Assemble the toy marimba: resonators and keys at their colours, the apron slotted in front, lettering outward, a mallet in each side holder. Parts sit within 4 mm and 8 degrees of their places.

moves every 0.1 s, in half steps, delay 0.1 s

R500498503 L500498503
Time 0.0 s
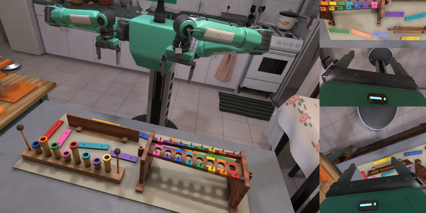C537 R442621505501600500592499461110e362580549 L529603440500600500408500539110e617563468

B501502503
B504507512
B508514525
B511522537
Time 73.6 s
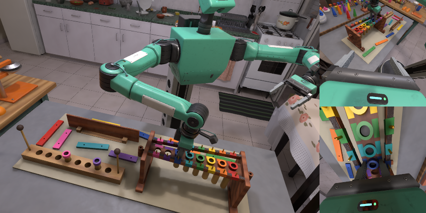C537 R536659382488599504477501403042e463600428 L649614432424559471465500594110e731596531

hold
R499494501e504490498
R499476501
R499458501
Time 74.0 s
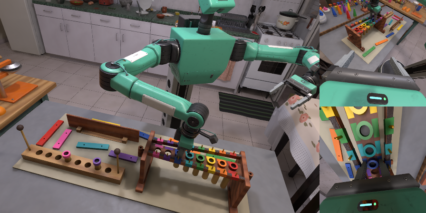C537 R536658382487599504477501403038e463599428 L649614432424559471465500594110e731596531

R496448502
R489448503
R460458502500500497500
R431474502500500497512
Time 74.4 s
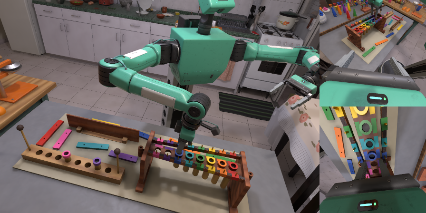C537 R534648382488599503478500403038e462595429 L649614432424559471465500594110e731596531

R405482504500500497500
R395486503498500496500
R393488503
R394488505500500497500e439504556
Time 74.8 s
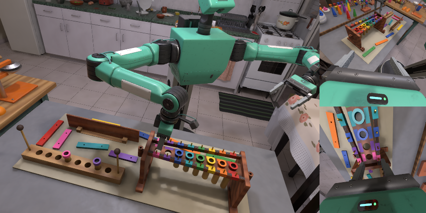C537 R513644383491600503477500403050e449596439 L649614432424559471465501594110e731596531

R394490505500500497500e444504557
R394492505498500496500e452506554
R394494505e455506556
R394498502500500497500
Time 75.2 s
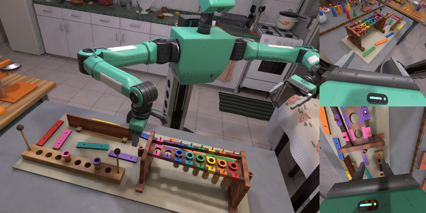C537 R489642383494600502478500403050e435597452 L649614432424559471465500594110e731596531

R395506503498500496500
R398518503
R402536504500500497500
R414554503498500496500
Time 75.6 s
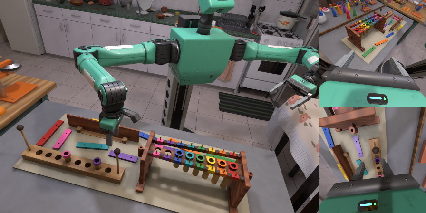C537 R466646384496600501478500403050e427600464 L649614432424559471465501594110e731596531

R431572502
R446586503500500497500
R466590502498500496500
R482584502
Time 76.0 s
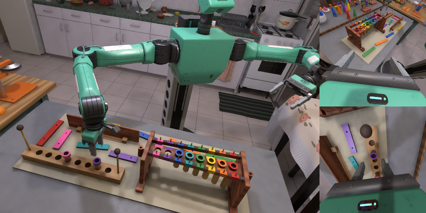C537 R451663384499600501478501403050e423603471 L649614432424559471465501594110e731596531

R493562505499500499500
R500536503
R501514501
hold
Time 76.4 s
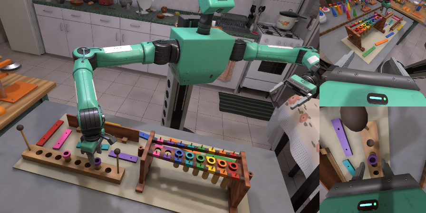C537 R450675384500600500478500403050e423605472 L649614432424559471465500594110e731596531

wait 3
R503498503
hold
R503496503
hold
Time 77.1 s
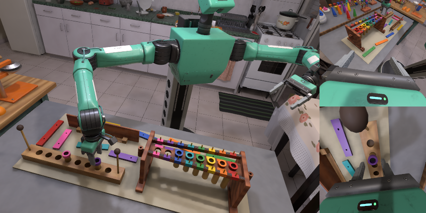C537 R450676384500600500478500403050e423605472 L649614432424559471465500594110e731596531

hold
hold
R501512501500502500500
R501526501
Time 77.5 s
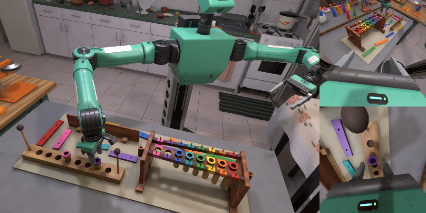C537 R450676384500600500477500403050e423605472 L649614432424559471465501594110e731596531

R500526503
R500520503
R500512503
hold
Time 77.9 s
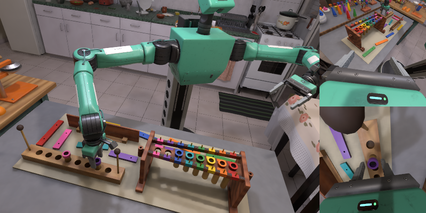C537 R450682384500600500477500403050e423606471 L649614432424559471465500594110e731596531

hold
R500496500500500500476
hold
hold
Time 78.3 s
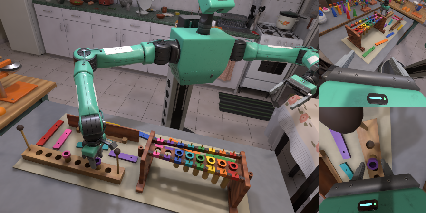C537 R450682384500600500477500403040e423606471 L649614432424559471465501594110e731596531

hold
R500494503
R500476503
R500454503499500499504
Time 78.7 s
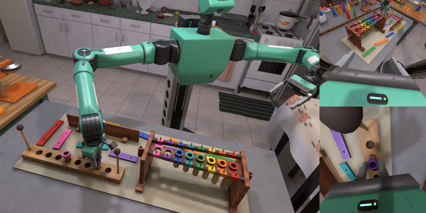C537 R450681384500600500477500403033e423606471 L649614432424559471465500594110e731596531

R503424503e496486504
R503400503
R510390501500500503500
R517394502
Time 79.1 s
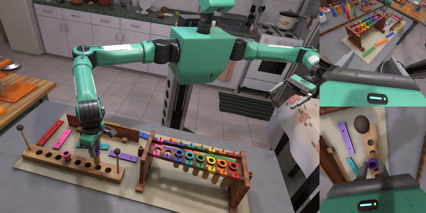C537 R451663384501600499477500403033e422603473 L649614432424559471465501594110e731595531

R527394503
R538398502
R553406504
R564414503e521478465
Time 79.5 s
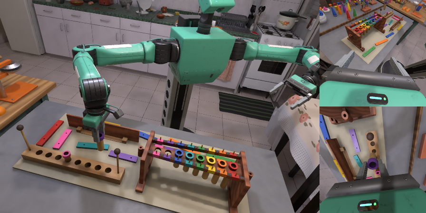C537 R458641384500600500477500403033e423601470 L649614432424559471465500594110e731596531

R578428503e526476456
R591440503e530478452
R599458503e533478451
R604470504
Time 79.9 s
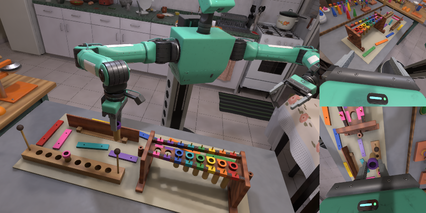C537 R476626384500600500477500403033e428597462 L649614432424559471465500594110e731596531

R606482504
R608492505
R606502504500500497500
R606508504e547488451
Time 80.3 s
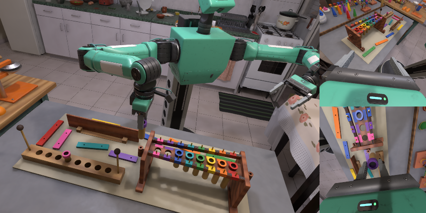C537 R499623384500600500477500403033e437593451 L649614432424559471465500594110e731596531

R604524504e548492452
R594538503e550498453
R570558503
R543568503
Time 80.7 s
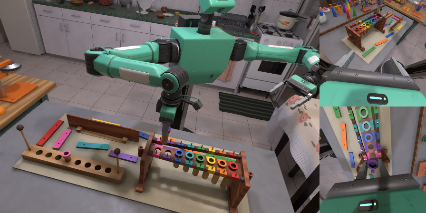C537 R521630385501600500477500403033e447591441 L649614432424559471465500594110e731596531

R519558503
R506538503
R500516503
R499504501
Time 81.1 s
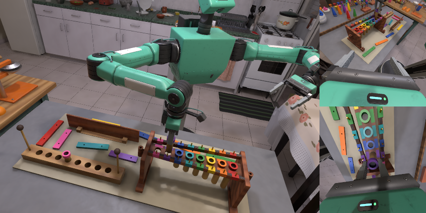C537 R525642385501600500477500403033e449595438 L649614432424559471465501594110e731596531

hold
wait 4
R497498503
hold
hold
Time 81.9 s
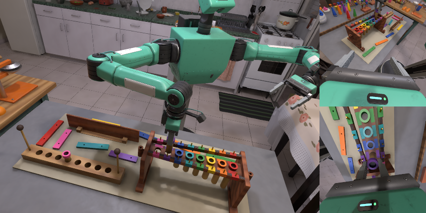C537 R525642385501600500477500403033e449595438 L649614432424559471465500594110e731596531

hold
R500504503
R500512503
R499528501
R499544501
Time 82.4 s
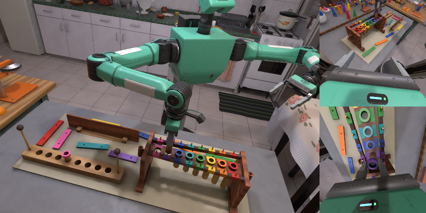C537 R525643385501600500477500403033e449596438 L649614432424559471465500594110e731596531

R499558501
R500562503
R500548503
R499528501
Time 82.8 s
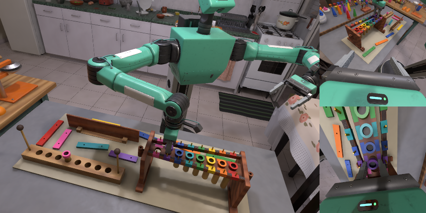C537 R525655385501600500477500403033e449600438 L649614432424559471465500594110e731596531

R499510501
hold
hold
R499498501499500501510
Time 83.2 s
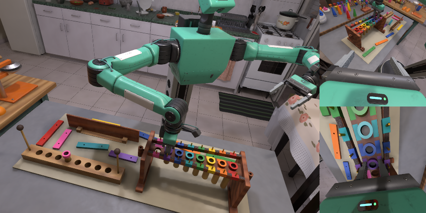C537 R525659385501600500477500403033e449602438 L649614432424559471465501594110e731596531

R499498501499500501505
R500498503
hold
R500496503
R500478503e503486497 Le498498496
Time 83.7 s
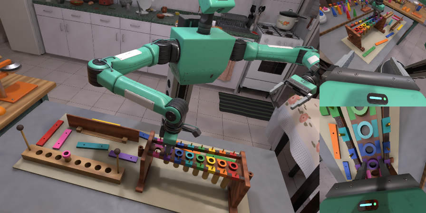C537 R525659385500600499477499403038e449602438 L649614432424559471465500594110e731596531

R499456501
R496446502
R486448504
R455460503
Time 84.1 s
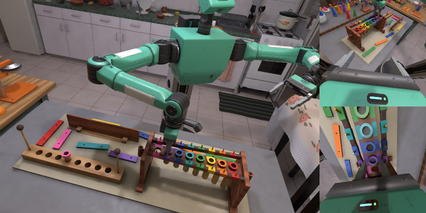C537 R525652385500600499477500403038e449598438 L649614432424559471465501594110e731595531

R422476506500500500512
R400488510
R389492511
R387494509
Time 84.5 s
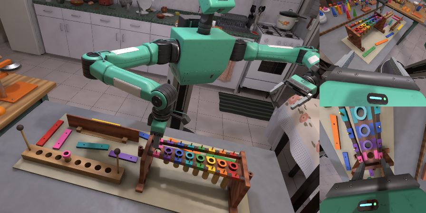C537 R510646386500600499477499403050e440598447 L649614432424559471465500594110e731595531

R390496509
R390498509
R390500509
R390502509
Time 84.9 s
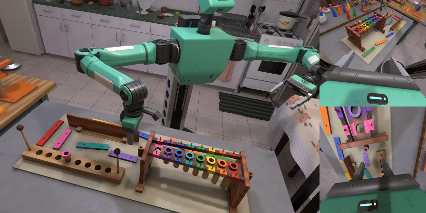C537 R485645388501600499477500403050e429600461 L649614432424559471465501594110e731595531

R390504509
R391508508
R391512508
R393516509
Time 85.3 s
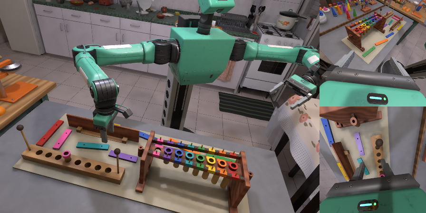C537 R460647389501600499477500403050e422602474 L649614432424559471465501594110e731595531

R393520509
R396530509
R398538509500500500500
R407552508
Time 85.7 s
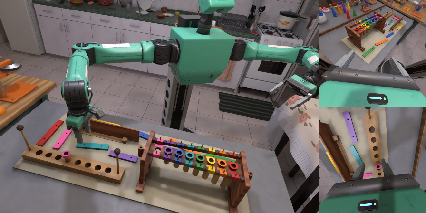C537 R436652391501600499477500403050e418603482 L649614432424559471465501594110e731595531

R418564507
R438576506
R458578505
R480562504
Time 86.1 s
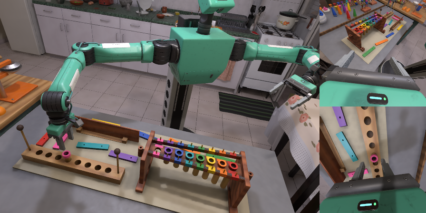C537 R418667392501600500477500403050e418604485 L649614432424559471465501594110e731595531

R495538503
R500516503
hold
hold
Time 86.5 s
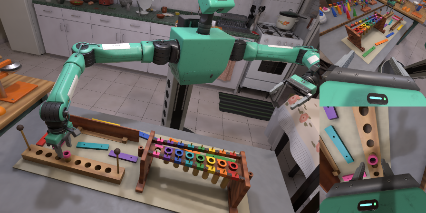C537 R415677392500600499477500403050e418604484 L649614432424559471465500594110e731595531

hold
hold
R504496501
hold
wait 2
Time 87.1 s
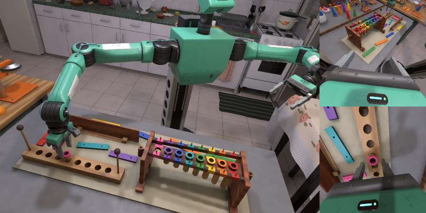C537 R415677392500600499477499403050e418604484 L649614432424559471465500594110e731595531

R501512501501498501500
R501524501
R500526503
R499520504
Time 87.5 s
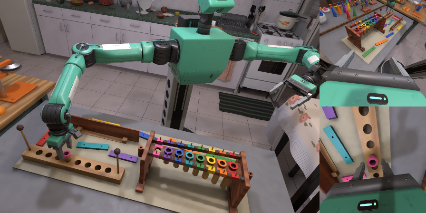C537 R415680392500600500478500402050e418604483 L649614432424559471465501594110e731595531

R500510503
hold
R503498503
R503498503500500500476
